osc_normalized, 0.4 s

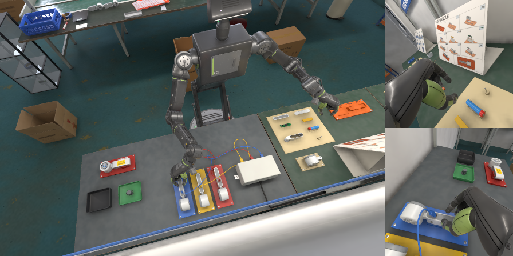R 601 -396 90, 47 -4 -88, -13 -99 -2, 6, tips 15 31 124, 15 62 125, 6 43 74, -10 41 65, -21 39 59. L 452 494 161, 28 17 -95, -47 -83 -29, 16, tips 15 -25 124, 15 -69 125, 6 -43 74, -10 -40 66, -21 -39 60. Base. Camera 823 -314 1043, -49 6 -87, 24 97 -7

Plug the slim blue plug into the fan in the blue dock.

[0.085, 0.006, -0.025, -0.014, -0.278, 0.142, 0.78, 0.000, 0.000, 0.000, 0.000, 0.000, 0.000, 0.000, 0.000, 0.000, 0.000, 0.000, 0.000, 0.000, 0.000, 0.000, -0.001, -0.002, 0.001, 0.000, 0.000, 0.000, 0.67, 0.000, 0.000, 0.000, 0.000, 0.000, 0.000, 0.000, 0.000, 0.000, 0.000, 0.000, 0.000, 0.000, 0.000, 0.000, 0.000, 0.000, 0.000]
